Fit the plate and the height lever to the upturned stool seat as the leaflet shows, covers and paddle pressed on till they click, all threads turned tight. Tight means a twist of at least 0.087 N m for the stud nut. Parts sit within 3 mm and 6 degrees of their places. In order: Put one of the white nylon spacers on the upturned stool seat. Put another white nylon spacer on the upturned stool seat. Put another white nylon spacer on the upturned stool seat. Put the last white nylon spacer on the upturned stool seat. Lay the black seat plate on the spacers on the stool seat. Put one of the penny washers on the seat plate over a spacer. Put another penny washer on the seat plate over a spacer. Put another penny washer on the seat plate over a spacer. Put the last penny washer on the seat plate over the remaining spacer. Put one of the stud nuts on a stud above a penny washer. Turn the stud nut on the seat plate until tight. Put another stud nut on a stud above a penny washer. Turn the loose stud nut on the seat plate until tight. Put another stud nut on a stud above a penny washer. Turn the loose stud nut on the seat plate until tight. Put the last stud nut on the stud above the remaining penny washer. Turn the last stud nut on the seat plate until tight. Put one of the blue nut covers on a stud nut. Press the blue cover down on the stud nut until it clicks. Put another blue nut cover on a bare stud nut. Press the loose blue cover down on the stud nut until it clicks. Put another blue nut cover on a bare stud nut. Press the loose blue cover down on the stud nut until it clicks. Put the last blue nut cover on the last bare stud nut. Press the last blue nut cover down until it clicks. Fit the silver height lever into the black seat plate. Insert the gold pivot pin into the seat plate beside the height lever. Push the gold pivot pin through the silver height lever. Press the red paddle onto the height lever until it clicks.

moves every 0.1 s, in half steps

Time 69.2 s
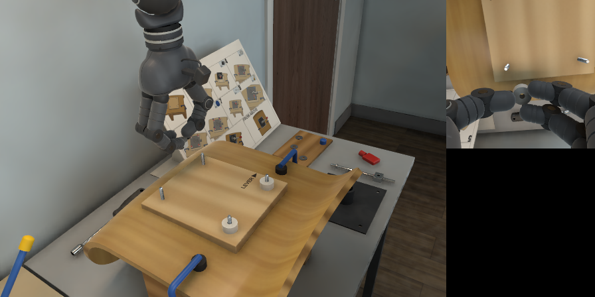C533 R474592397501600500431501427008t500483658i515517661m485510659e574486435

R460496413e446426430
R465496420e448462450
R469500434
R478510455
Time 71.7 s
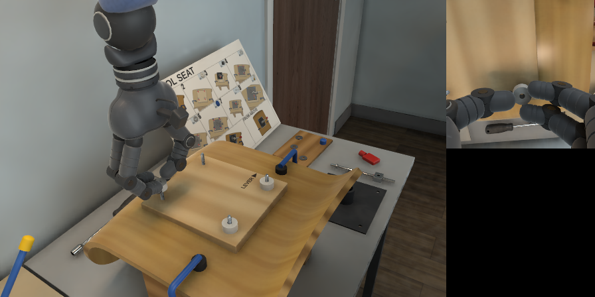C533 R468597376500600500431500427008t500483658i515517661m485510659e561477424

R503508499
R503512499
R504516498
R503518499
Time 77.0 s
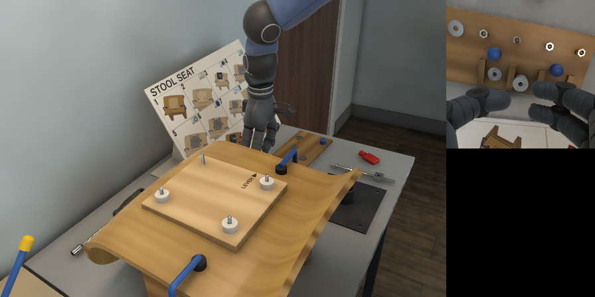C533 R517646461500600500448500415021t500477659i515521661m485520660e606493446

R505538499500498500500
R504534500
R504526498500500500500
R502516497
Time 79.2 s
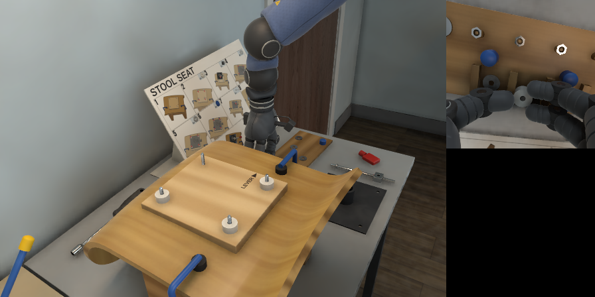C533 R517654461500600500448500415012t500482658i515516660m485517660e603498448

Rt500503501i500499500m500500499
Rt500498501m500499500
Rt500500499i500498498m500498499
Rt500501498i500496497m500496498
Rt500503498i500495498m500496498
Ri500496498
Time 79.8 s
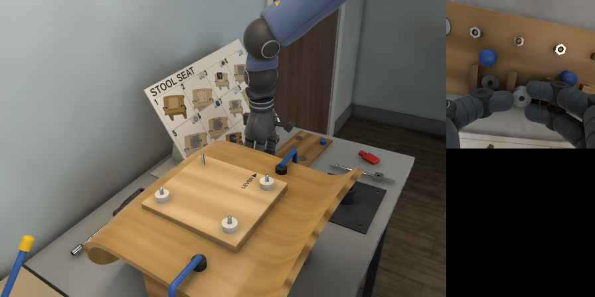C533 R517654461500600500448500415011t500482658i515515660m485516660e603498448

R503490499
R501476498
R500456496t500504499m500496499
R499438490
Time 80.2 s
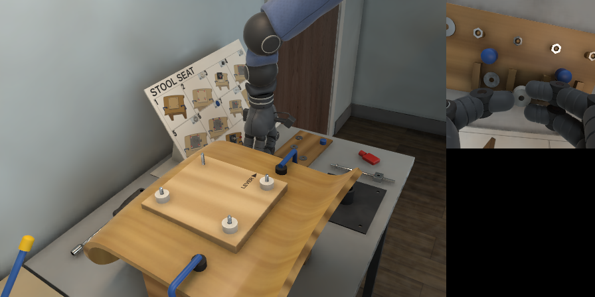C533 R517649461500600500448500415011t500482658i515515660m485515660e605495447

R495422485
R491406483
R488396477
R487392474
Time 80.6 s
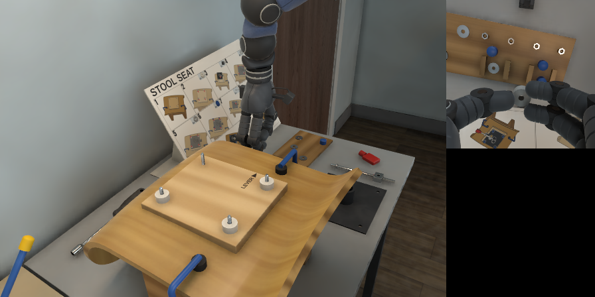C533 R515630458500600500448500415011t500482658i515515660m485515660e610486443

R482394467
R475400456
R466412443
R459424430
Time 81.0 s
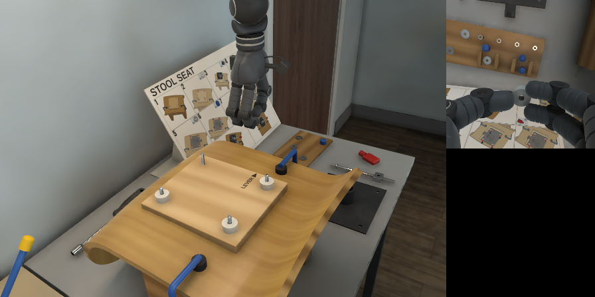C533 R509609448500600500448500414011t500482658i515515660m485515660e611477438

R454438420
R450450414
R447462407e442498492
R446470405
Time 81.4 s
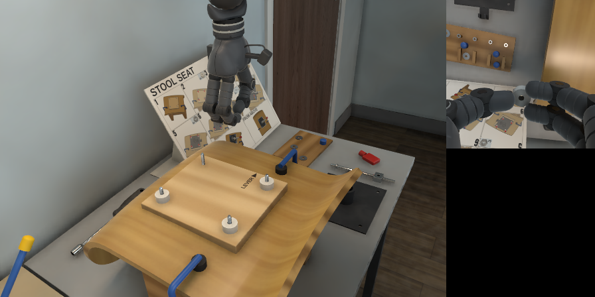C533 R498598430500600501448500415011t500482658i515515660m485515660e603475436

R445476406
R446478405
R451480412
R457482422
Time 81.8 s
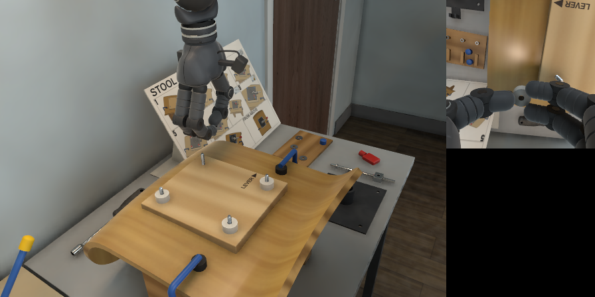C533 R486594411500600501448501415011t500482658i515515660m485515660e590475433

R466490439
R478504458
R489510475
R497506489
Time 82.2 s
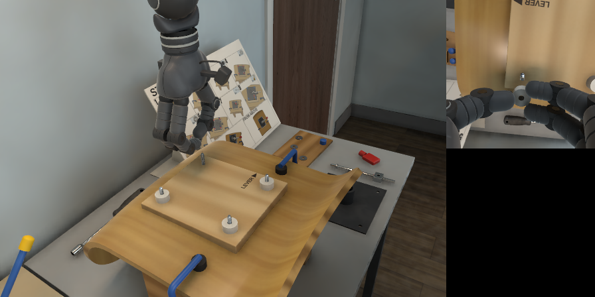C533 R481595401500600500448500415011t500482658i515515660m485515660e581476432

R501498498500500500500
hold
hold
hold
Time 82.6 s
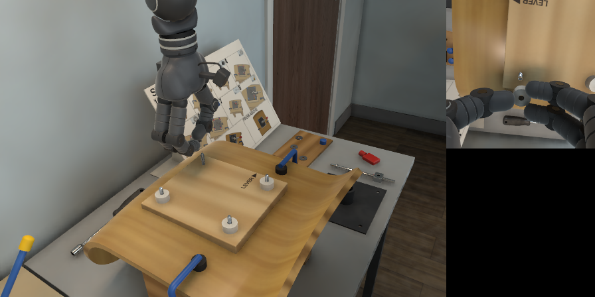C533 R480595401501600500448500415011t500482658i515515660m485515660e581476431

hold
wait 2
R504496498t500505497i500497500m500496498
hold
hold
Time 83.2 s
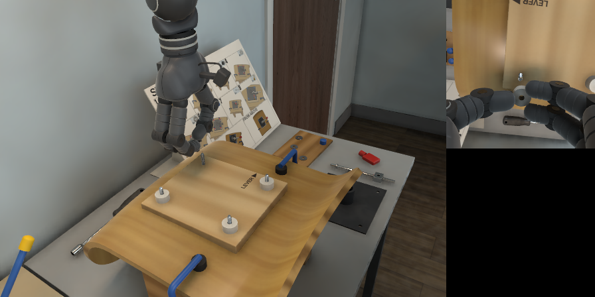C533 R480595401501600500448500415010t500482658i515515661m485515660e581476431

hold
R515500495
R524502491e511504504
R524502491
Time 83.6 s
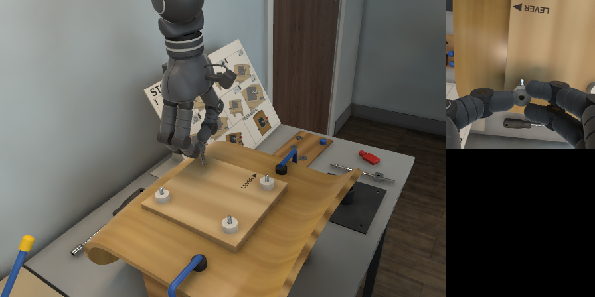C533 R483596400500600500448500415010t500482658i515515661m485515660e583476432

R517500491
R510500494
R504502498
R503504499
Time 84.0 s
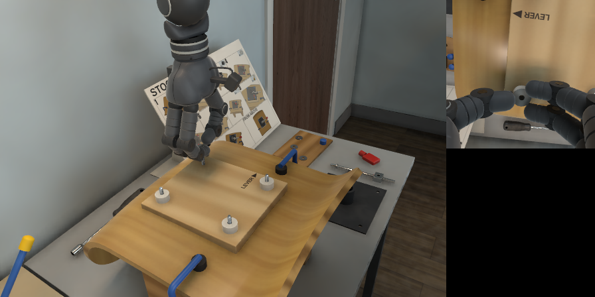C533 R485596399500600500448500415010t500482658i515515661m485515660e584476432

R503504499
R503506499
R503512499
R503516499
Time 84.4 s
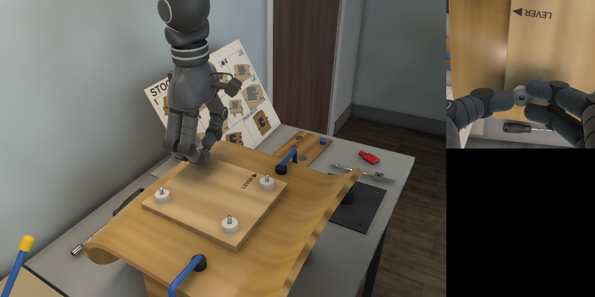C533 R485599399501600500448500415010t500482658i515515661m485515660e583477433

R504518498
R504516498
R503512499
hold
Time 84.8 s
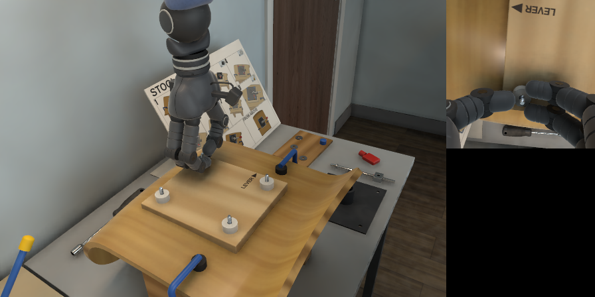C533 R485603399501600500448500415010t500482658i515515661m485515660e582480434

hold
Rt500504498i500496498
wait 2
Rt500502499i500498499m500498499
R504492498t500501500i500500501m500500501
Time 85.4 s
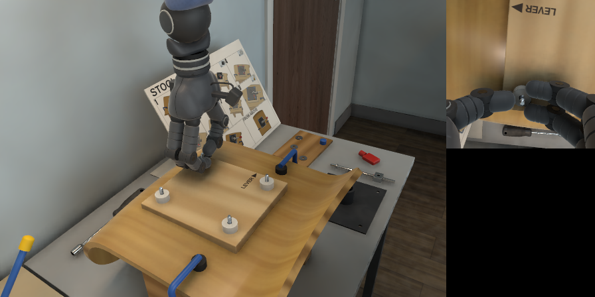C533 R485603399501600500448500415010t500482658i515515661m485515660e582480434

R504478500t500498500i500502500m500502500
R511464504500496500500t500497500i500503500m500503500
R528458519500480500500t500495500i500504499m500504499
R547460534500462500500t500492500i500509499m500507499
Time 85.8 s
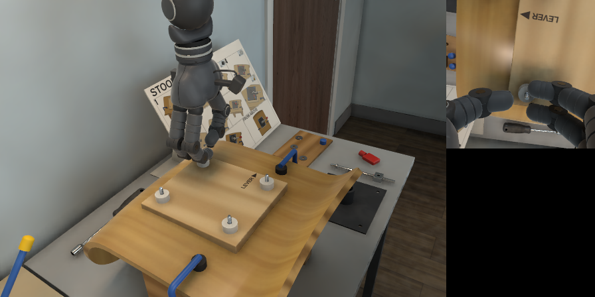C533 R487597401501600500454501411016t500479658i515518662m485518661e587476433

R564464549499448502500t500485501i500516499m500515500e574466496
R576470557498440499500m500513500e583462492
R581474560500436500500t500492501e585464489
R582480558500436500500e582470485
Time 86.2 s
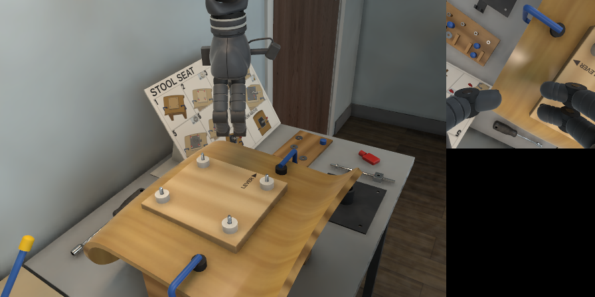C533 R500592412500600500489500401043t500466659i515532661m485531661e606468432

R586494552501438498500t500500499
R590510545501438498500
R589526537500436500500
R589540530500436500500
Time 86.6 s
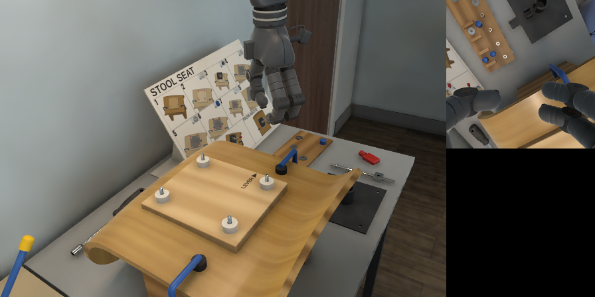C533 R518592422500600500535500406046t500465658i515534661m485533660e624464428

R585554521501436498500
R578560513501438498500
R574568503500436500500
R573570501500436500500
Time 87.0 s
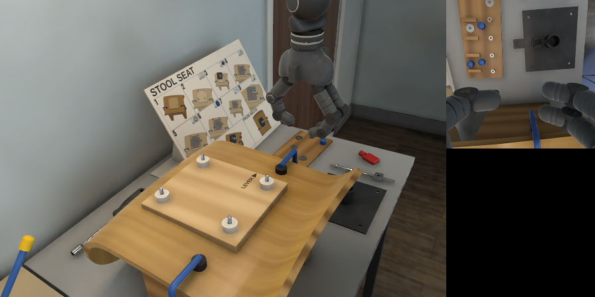C533 R538607427500600500578500438046t500465658i515534661m485533660e634464428

R572572500500438500500
R568572498500438500500
R568574498500436500500
R566574497500438500500
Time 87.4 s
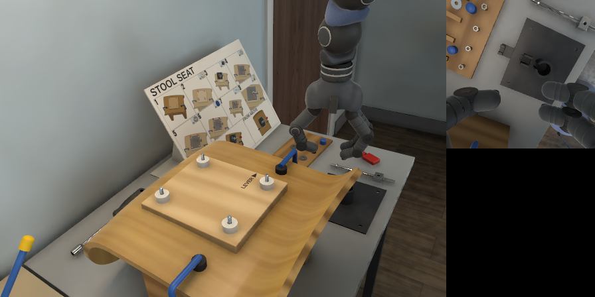C533 R553624427500600499598500481046t500465658i515534661m485533660e638467430

R558568499500444500500
R549560498500452500500
R533548498501466498500
R517536498503482499500
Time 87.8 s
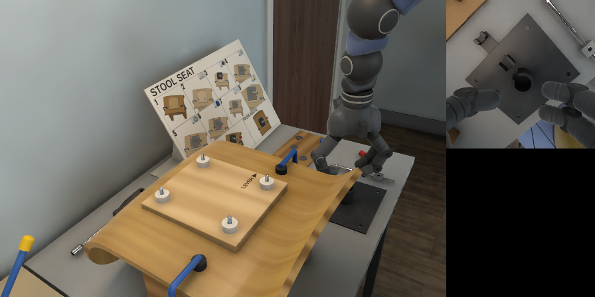C533 R563638427500600499599500516046t500465658i515534661m485533660e638471432

R506520497502492501500
R502506497500498500500
hold
hold
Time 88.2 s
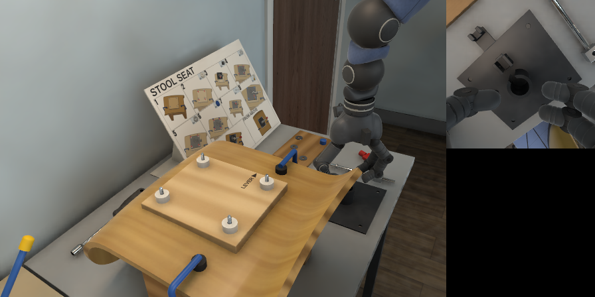C533 R564641427500600500598500520046t500465658i515534661m485533660e637472434

hold
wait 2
R498496499
hold
R498498499
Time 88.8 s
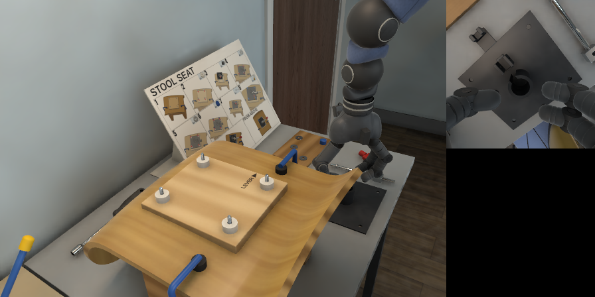C533 R564640427500600500598500519046t500465658i515534661m485533660e637472434

hold
hold
R499516497
R499534497
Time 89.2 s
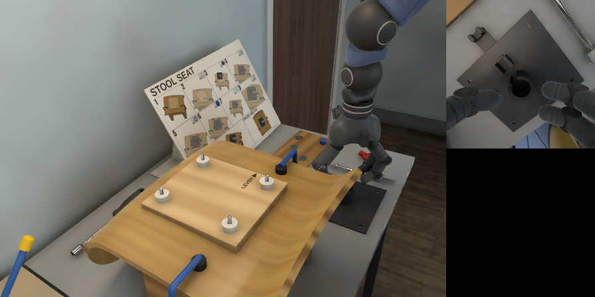C533 R563643427500600500598500519046t500465658i515534661m485533660e636473434

R499544497
R501544498
R502536497
R502526497502502501500
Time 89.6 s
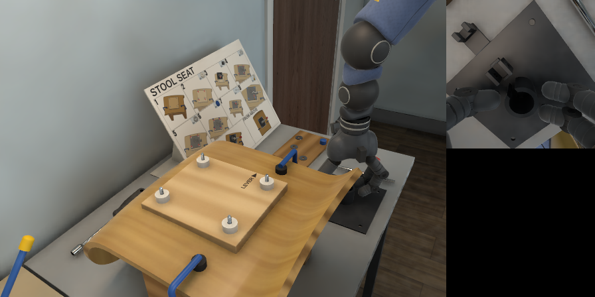C533 R564652427500600500598500519046t500465658i515534661m485533660e631479439

R500512496
R499502497
hold
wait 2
Rt500503500i500496499m500495499
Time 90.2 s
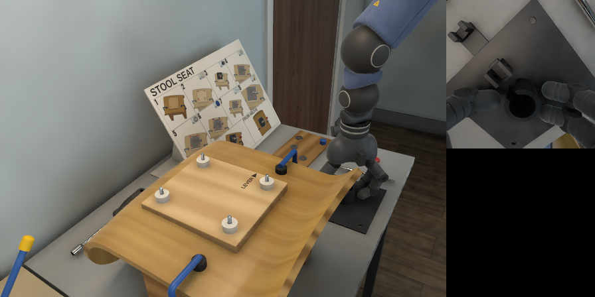C533 R563654427500600500598500519046t500465658i515534661m485533660e630481440

hold
Rt500505501i500495500m500495500
Rt500505500i500495500m500495500
Rt500505500i500495500m500495500
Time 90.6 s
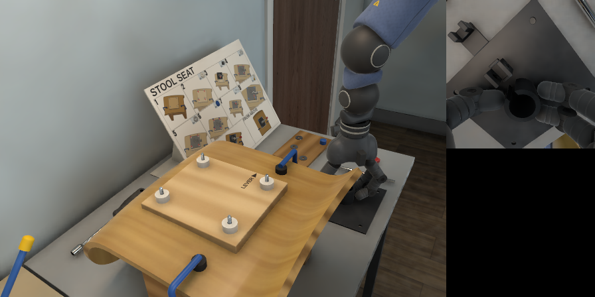C533 R563654427500600500598500519034t500471659i515528660m485527660e630481440

Ri500495500m500495500
Rt500503500i500495500m500495500
Rt500499500i500501500m500495500
Ri500499500m500500501
Rt500507496i500492496m500495497
Rt500515493i500486494m500489494
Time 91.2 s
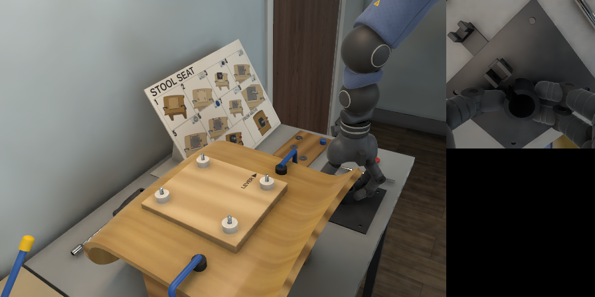C533 R563653427500600500598500519028t500473658i515525660m485522660e630481440

Rt500513494i500488495
R499488497t500514493i500486494m500488494
R499474497
R501454498t500515492i500484492m500486493
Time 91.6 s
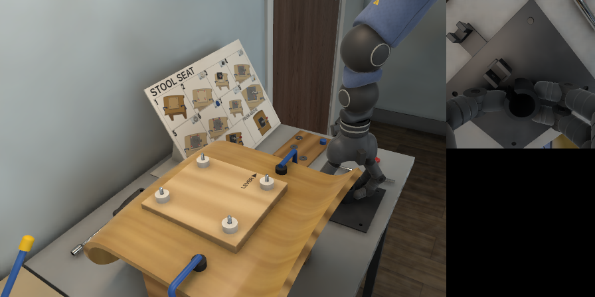C533 R563652427500600500598500519026t500475658i515525661m485521660e631480439

R501434498499502502500t500517491i500483491m500485492
R501412498500510500500t500519489i500481490m500483491
R501398498500522500500e546454460
R501390498500530500500e552452454
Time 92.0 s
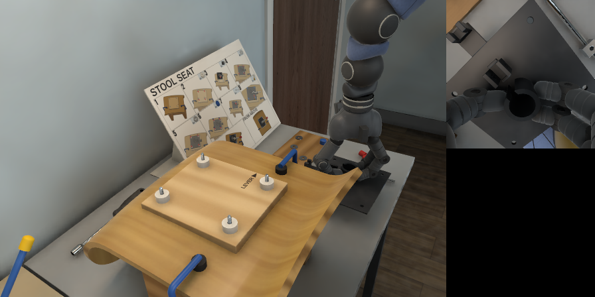C533 R563636426500600500599500511025t500475658i515524661m485521660e639469431

R501386498500534500500e550448448
R501386498500536500500e550456448
R498386499500536500500e572492472
R493386496502536501500e584536502
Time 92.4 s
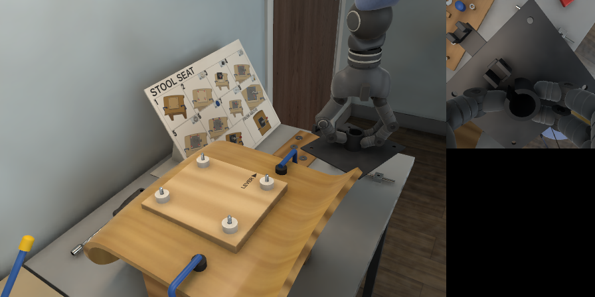C533 R563612426500600500599500484025t500475658i515524661m485521660e653461421

R486388488500536500500e573564526
R473394475500536500500e540570539
R456406461500536500500e495536529
R439420446500536500500e456500516
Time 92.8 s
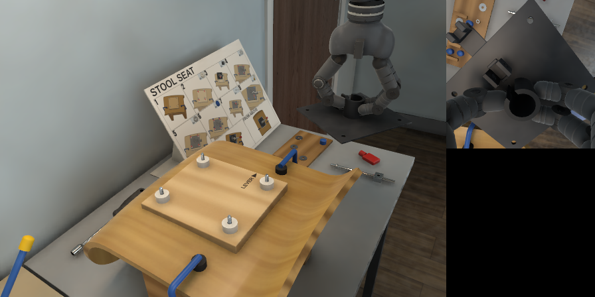C533 R558591422500600500591500459025t500475658i515524661m485521660e664471425

R428438433501536498500e427486515
R422460427501536498500e412490521
R418476425500536500500e402498527
R421488429499534502500e401488515
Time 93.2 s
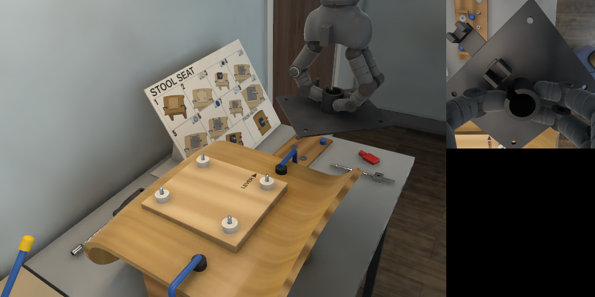C533 R545582409501600501579500438025t500475658i515524661m485521660e647468429

R430496437499530502500e409486505
R437500441499526502500e414496508
R435502437499528502500i500480489e406510515
R425504429499534502500e392514516
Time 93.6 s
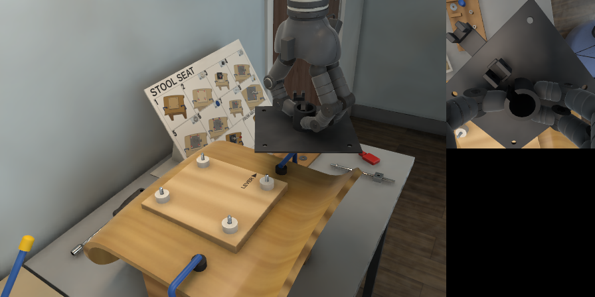C533 R530583396500600500563500423025t500475658i515524661m485521660e627466431

R420508426500534500500e383516511
R422508427500534500500e384514505
R427506430499532502500e393514498
R431504431499532502500e396518496
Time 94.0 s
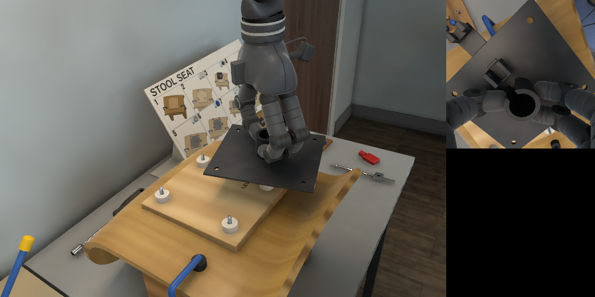C533 R510586379501600500539500408025t500475658i515524661m485521660e602468431

R437506436499530502500e406512487
R442506444499526502500e418502478
R452508454501520503500e433502480
R470516471501510503500e452510491
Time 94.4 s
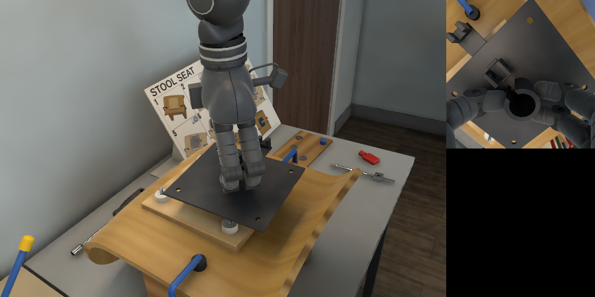C533 R498589367501600500520500402025t500475658i515524661m485521660e583468427

R487514486499504502500e472512500
R499504495e491510504
Re498508503
hold
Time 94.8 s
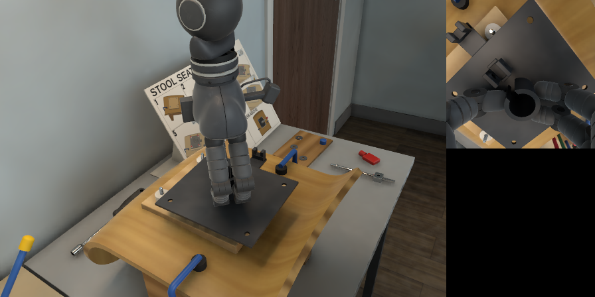C533 R495592366500600500518500402025t500475658i515524661m485521660e580470426

hold
hold
hold
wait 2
R505490499
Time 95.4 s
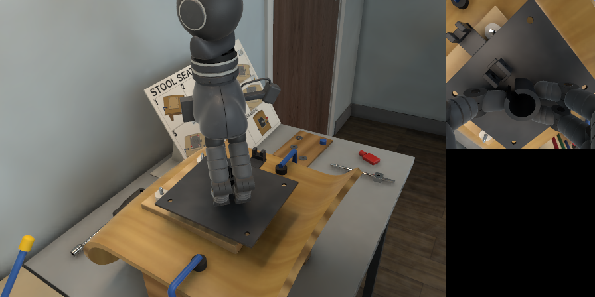C533 R495592366500600500518500402025t500475658i515524661m485521660e580470427

hold
R505492499
Rt500519490i500480488
hold
R502490501
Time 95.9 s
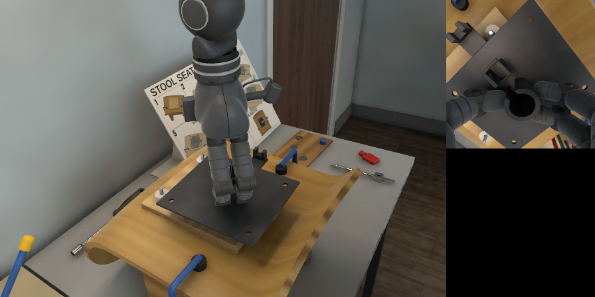C533 R496592366500600500518500402025t500475658i515524661m485521660e580470427

R494492515498500499500
R485494530
R480496544496502500500
R477496544496504500500
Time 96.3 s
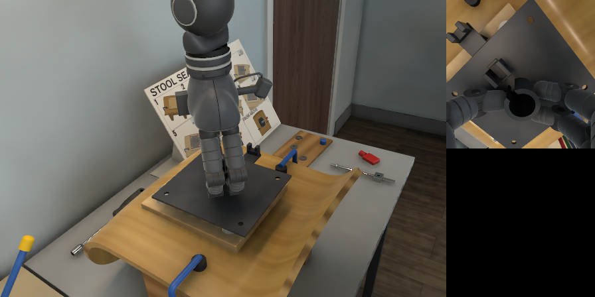C533 R493593372501600497518497402025t500475658i515524661m485521660e582472429

R483496534
R490494522500500500500
R498492508500500500500
R502492501
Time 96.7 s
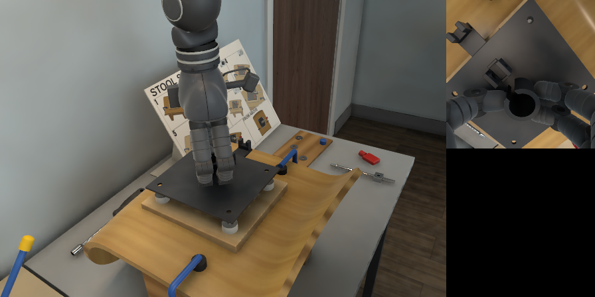C533 R490593377501600495517495402025t500475658i515524661m485521660e582474431

R503494499
R503498499
R503498499
R504498498
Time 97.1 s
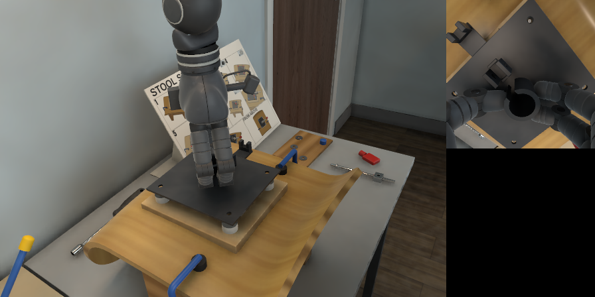C533 R490594378501600496516496401025t500475658i515524661m485521660e582475431

R502498497e496504502
R502500497i500480487m500484492e496506502
R503502499e496506502
R503502499e495506504
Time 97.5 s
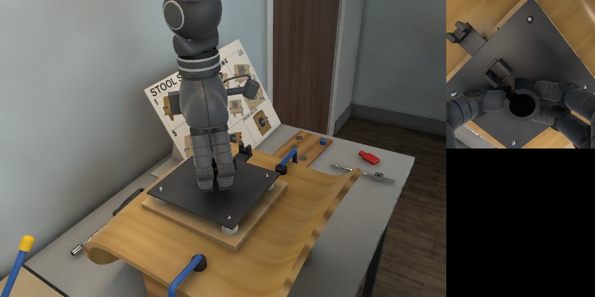C533 R490596377501600496516496401025t500475658i515524661m485521660e581476431

R503500499e495506504
Re496504502
R504494498
hold
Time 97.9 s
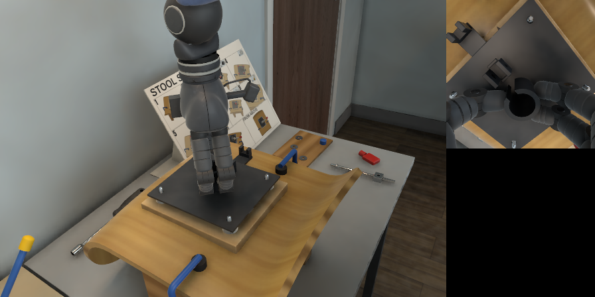C533 R490598377501600496516496401025t500475658i515524661m485521660e581476432

hold
hold
R503498499500500500500t500510495i500489494m500492496
Rt500499500i500499500m500499500
Rt500498500i500501500m500501500
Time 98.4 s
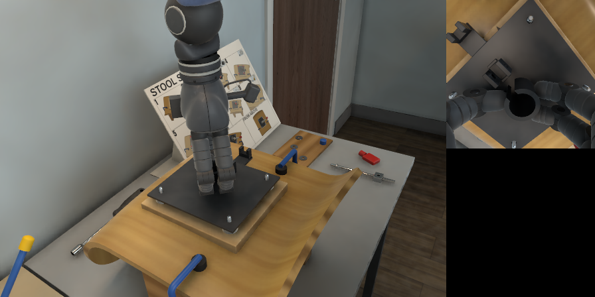C533 R490598377501600496516495401027t500474658i515525661m485521660e581477432

Rt500497500i500503500m500503500
Rt500497500i500504500m500504500
Rt500492501i500508499m500511500
R504496498t500494500
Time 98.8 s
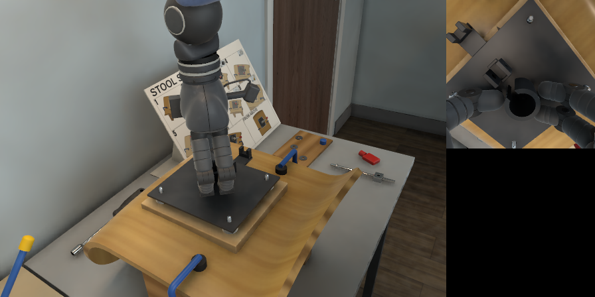C533 R490598377501600496516496401040t500468659i515531661m485529660e580476432

Ri500504499m500506500
hold
Ri500499500
R501496498
R501494498
R503488499
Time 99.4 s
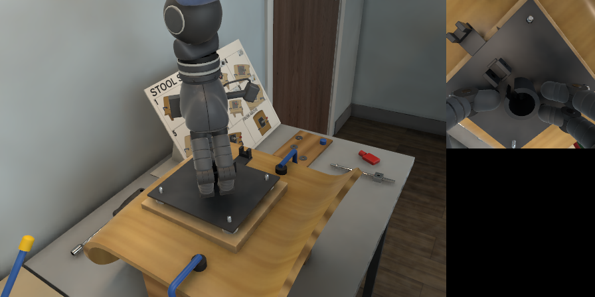C533 R490597377501600496516496401044t500465658i515533660m485532660e580476431

R503480499
R503470499
R503462499
R502458501e514480492
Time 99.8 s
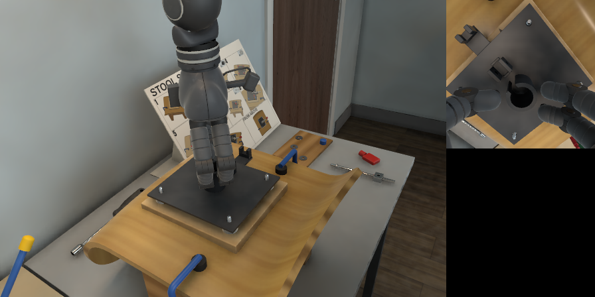C533 R490592378501600496516496401044t500465658i515532660m485532660e583474430

R502460501e512482491
R503472499e507490495
R503486499
hold
